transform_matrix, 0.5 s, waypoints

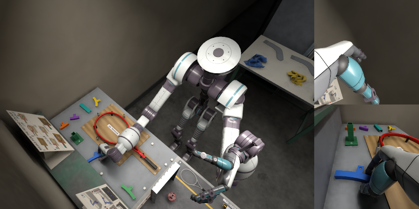R 807 -341 13, 38 -19 -90, -44 -90 0, 22, tips 22 29 153, 23 87 154, 9 55 93. L 714 324 905, 69 -71 16, -71 -63 31, 119, tips 21 14 152, 30 -130 154, 6 -130 154. Base. Camera 961 321 1596, -44 -35 -83, -68 73 5
right matrix: 0.813 -0.439 0.384 0.807 -0.394 -0.899 -0.192 -0.341 0.429 0.005 -0.903 0.013; gripper: 0.022; thumb: 0.022 0.029 0.153; index: 0.023 0.087 0.154; middle: 0.009 0.055 0.093
left matrix: 0.118 -0.713 0.691 0.714 0.322 -0.631 -0.706 0.324 0.939 0.306 0.156 0.905; gripper: 0.119; thumb: 0.021 0.014 0.152; index: 0.030 -0.130 0.154; middle: 0.006 -0.130 0.154
base: 0.000 0.000 0.000

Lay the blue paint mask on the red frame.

right matrix: 0.812 -0.438 0.385 0.807 -0.394 -0.899 -0.192 -0.341 0.430 0.004 -0.903 0.013; gripper: 0.004; thumb: 0.022 0.043 0.153; index: 0.024 0.075 0.155
left matrix: 0.118 -0.713 0.691 0.714 0.322 -0.631 -0.706 0.324 0.939 0.306 0.155 0.905
